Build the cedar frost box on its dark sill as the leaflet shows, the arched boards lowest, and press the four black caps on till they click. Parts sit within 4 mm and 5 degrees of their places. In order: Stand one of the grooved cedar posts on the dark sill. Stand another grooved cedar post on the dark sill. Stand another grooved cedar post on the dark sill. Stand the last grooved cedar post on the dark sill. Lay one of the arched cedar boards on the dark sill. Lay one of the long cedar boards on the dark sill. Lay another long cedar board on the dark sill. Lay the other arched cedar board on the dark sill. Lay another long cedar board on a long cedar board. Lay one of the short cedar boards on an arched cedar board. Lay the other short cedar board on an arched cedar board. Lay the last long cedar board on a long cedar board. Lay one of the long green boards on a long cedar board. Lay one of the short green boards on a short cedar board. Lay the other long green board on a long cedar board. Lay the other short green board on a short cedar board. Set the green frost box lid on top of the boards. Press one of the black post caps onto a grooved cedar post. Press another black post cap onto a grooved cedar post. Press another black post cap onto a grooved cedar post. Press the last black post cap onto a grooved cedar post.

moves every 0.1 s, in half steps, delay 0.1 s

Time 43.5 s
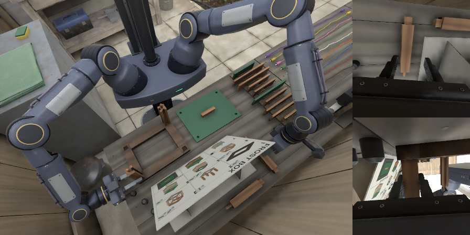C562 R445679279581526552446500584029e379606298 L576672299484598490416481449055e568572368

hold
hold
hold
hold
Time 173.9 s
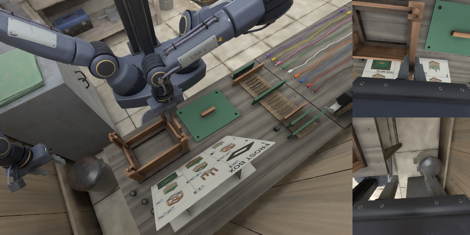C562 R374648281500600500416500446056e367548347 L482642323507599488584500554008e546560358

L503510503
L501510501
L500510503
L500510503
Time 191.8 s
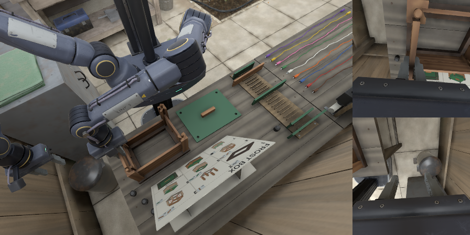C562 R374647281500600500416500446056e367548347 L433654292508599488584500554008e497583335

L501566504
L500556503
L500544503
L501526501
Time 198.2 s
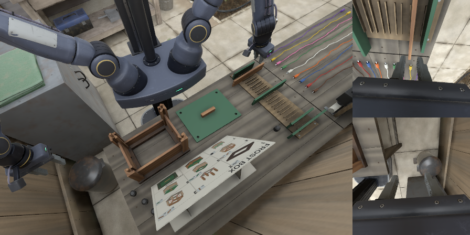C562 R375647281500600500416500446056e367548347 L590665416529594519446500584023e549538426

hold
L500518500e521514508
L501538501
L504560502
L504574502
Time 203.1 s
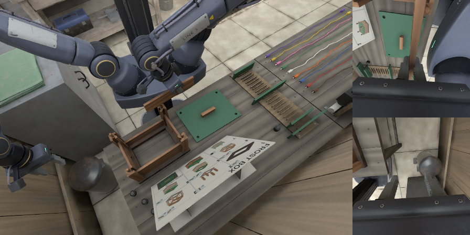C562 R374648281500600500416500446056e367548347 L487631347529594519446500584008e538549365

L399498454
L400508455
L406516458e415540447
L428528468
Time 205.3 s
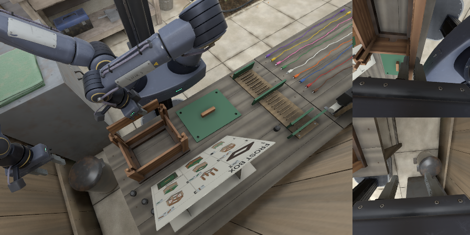C562 R374647281500600500416500446056e367548347 L454642332528594519446500584008e508563345

L501510504
L501510501
L501510501
L500510503
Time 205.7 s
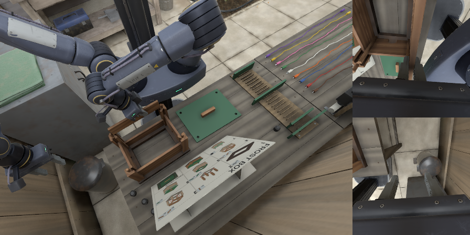C562 R374647281500600500416500446056e367548347 L454644332529594519446500584008e508564344

L501510504
L501510504
L503510503
L501510501
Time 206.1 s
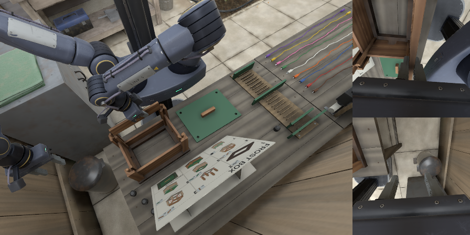C562 R374647281500600500416500446056e367548347 L454647332529594519446500584008e508564343

L501510501
L500508503e499512493
L500504503
hold
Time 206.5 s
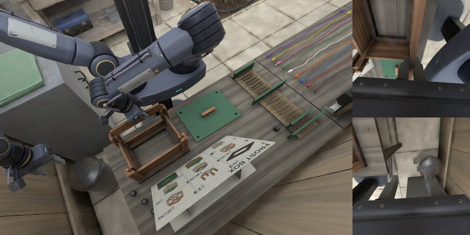C562 R374648281500600500416500446056e367548347 L454649332529594519446500584008e508566343

hold
L503510503
L503524503
L503546503
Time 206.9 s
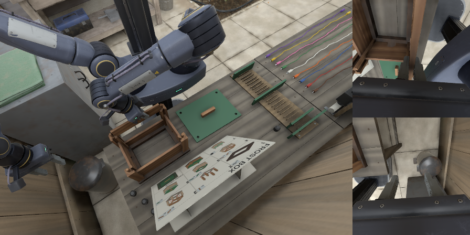C562 R374647281500600500416500446056e367548347 L454651332528594519446500584008e508567342

L500560503
L500566503
L500566503
L500556503e490536482
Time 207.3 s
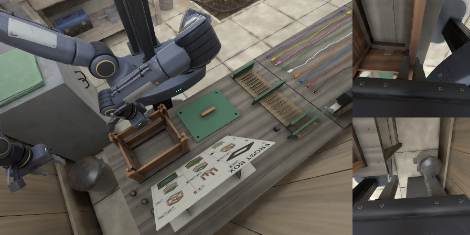C562 R374648281500600500416500446056e367548347 L454663332529594519446500584008e506572339

L501546504
L501526501
L501512501
hold
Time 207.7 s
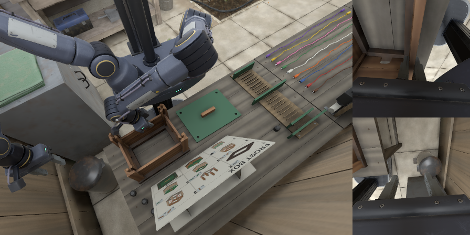C562 R374647281500600500416500446056e367548347 L454672332528594519446500584008e504577337

hold
hold
L500500503500500500515
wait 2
L503498503
hold
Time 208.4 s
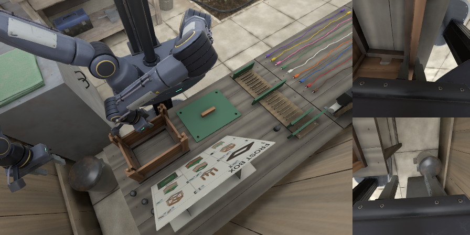C562 R374647281500600500416500446056e367548347 L454672332528594519446500584014e504578336

hold
hold
hold
L500482503
L501462501
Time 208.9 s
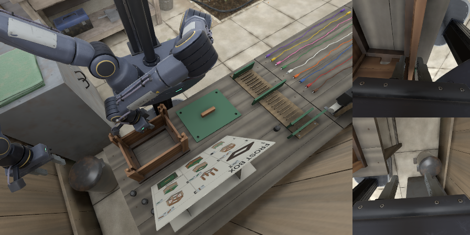C562 R374648281500600500416500446056e367548347 L454672332529594519446500584023e504578336

L507434496
L515414492
L532402485e540454526
L550404484e552456528
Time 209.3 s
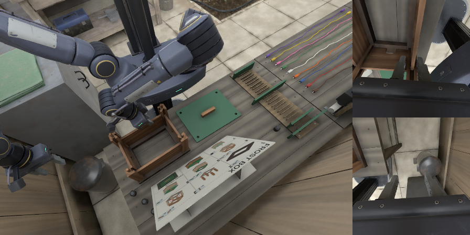C562 R374648281500600500416500446056e367548347 L456657331528594519446500584023e507571340

L571418492e565458533
L588430502e574456541
L598446514e580460547
L606458523e582462555
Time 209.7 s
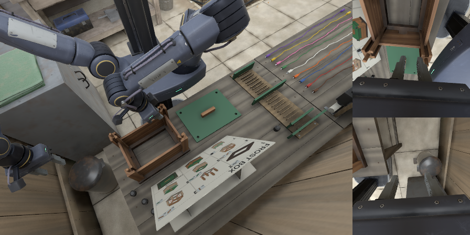C562 R374647281500600500416500446056e367548347 L472641329528594519446500584023e521561347

L609472531e582466561
L610480536e580470568
L608488540e574474573
L608494542
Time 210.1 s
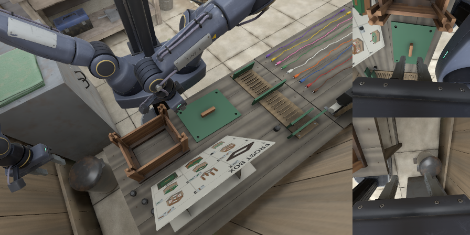C562 R374647281500600500416500446056e367548347 L494636335528594519446500584023e539554360

L611500545
L608504545
L609506547
L605508548e535482592
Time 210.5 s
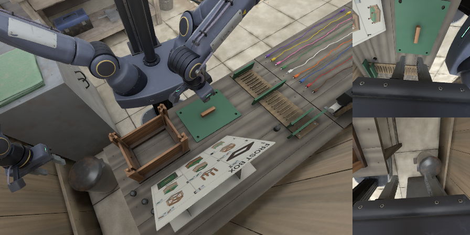C562 R374647281500600500416500446056e367548347 L517636343528594519446500584023e552548378

L608512551
L605514551
L606516552
L605518551
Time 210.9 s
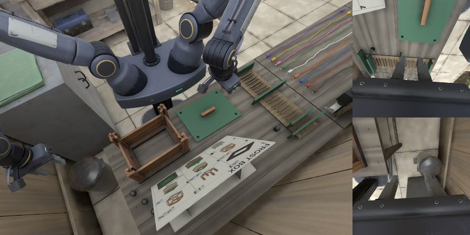C562 R374647281500600500416500446056e367548347 L539639353528594519446500584023e557544398

L605520551
L603522552
L605524554
L602526553e497500538
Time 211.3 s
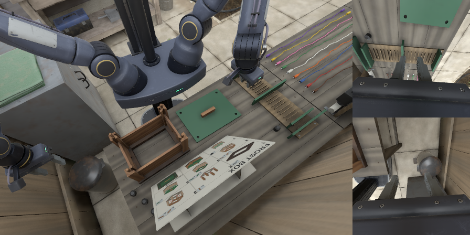C562 R374647281500600500416500446056e367548347 L561643363528594519446499584023e554540412

L599526551e504504529
L601528552e510508523
L601530549
L599534551
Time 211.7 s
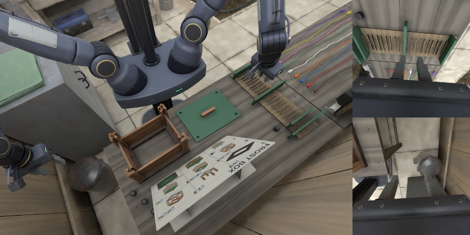C562 R375647281500600500416500446056e367548347 L582649373528594519446499584023e555541418

L598536549
L597540548
L582544537
L565548527
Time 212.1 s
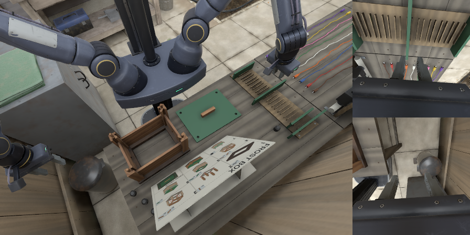C562 R375647281500600500416500446056e367548347 L603657383528594519446499584023e561545421

L539540513
L517528507
L504514502
hold
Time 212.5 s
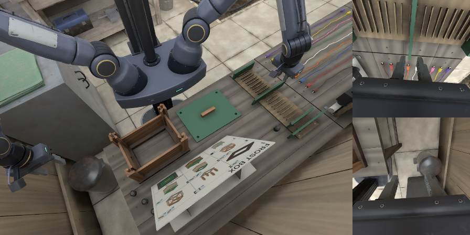C562 R375647281500600500416500446056e367548347 L610665385528594519446499584023e568552420

hold
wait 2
L500516503
L501536501e524526500
L501560501
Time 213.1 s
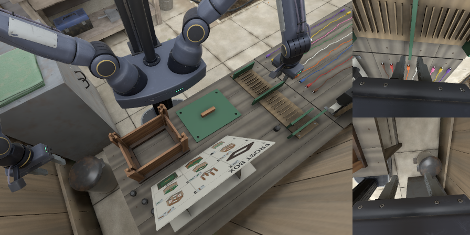C562 R375647281500600500416500446056e367548347 L610666385529594519446500584023e569553420

L503572503
L501574501
L500568500497500500500
L499548501
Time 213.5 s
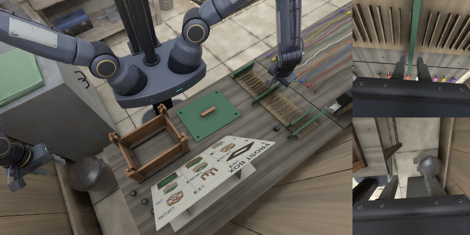C562 R375647281500600500416500446056e367548347 L611681385528594519446499584023e577562417

L498528504
L499512501
hold
hold
